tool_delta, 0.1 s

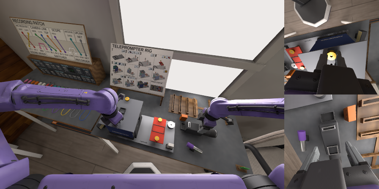R 356 616 249, -1 100 0, 25 1 97, 76. L -135 514 217, 0 100 0, -79 0 61, 24. Base. Head 0 52. Camera 1529, 0 78 62, 100 0 0

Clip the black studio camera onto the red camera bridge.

R500500500500500500500 L501499499500500574476 B500500500
